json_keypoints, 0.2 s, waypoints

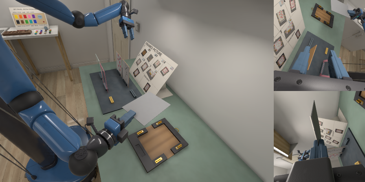R 442 -440 222, 89 45 -7, -6 -5 -100, 1. L 664 61 351, -16 -75 -64, -92 -12 37, 44. Base. Camera 292 -724 624, 38 65 -65, 88 -46 5
{"right": {"points": [335.2, -493.6, 230.6, 442.6, -439.0, 232.0, 441.4, -440.1, 211.3]}, "left": {"points": [682.5, 150.6, 428.5, 634.2, 56.7, 363.1, 693.5, 64.6, 339.5]}, "base": [0.0, 0.0, 0.000]}

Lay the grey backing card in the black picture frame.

{"right": {"points": [346.4, -505.6, 236.9, 456.8, -459.7, 222.7, 452.9, -460.8, 202.9]}, "left": {"points": [679.5, 195.6, 420.1, 637.2, 107.6, 343.3, 699.2, 114.6, 328.0]}}
